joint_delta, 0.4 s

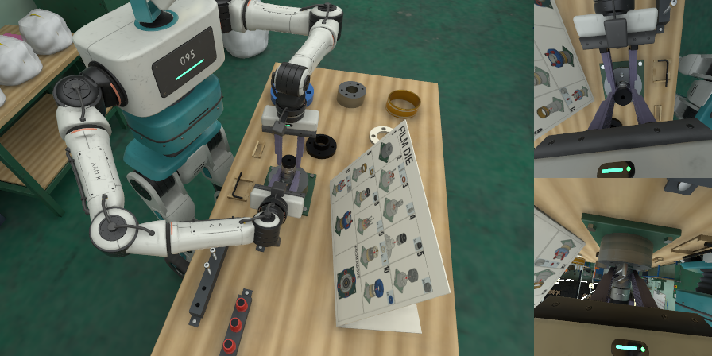R joints 67 33 -85 79 -38 61 -91, 429 30 81, -32 86 -39, -94 -35 0, 39. L joints 92 18 -85 97 -87 96 -167, 428 30 142, 0 0 -100, -91 -41 0, 40. Torso joints 391. Base. Camera 733 -473 824, -37 49 -79, 82 58 -3

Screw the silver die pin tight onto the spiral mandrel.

R500500500500500500499490 L500500500500500500500514 B500500500
